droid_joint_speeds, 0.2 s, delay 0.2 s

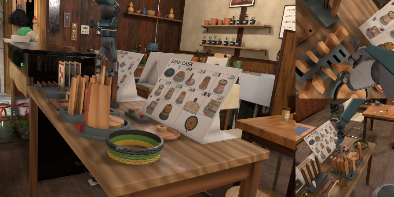R joints -41 61 83 35 18, 437 367 201, -54 -24 -80, 73 33 -59, 6, tips 19 58 116, 23 78 99, 4 80 105. Torso joints 890. Base. Camera 360 -691 323, 26 94 -20, 96 -25 9

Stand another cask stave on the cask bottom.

[0.20, -0.10, 0.23, -0.13, -1.44, 1.00, 0.000, 0.000, 0.000, 0.000, 0.000, 0.000, 0.000, 0.000, 0.000, 0.000, 0.000, 0.000, 0.00]
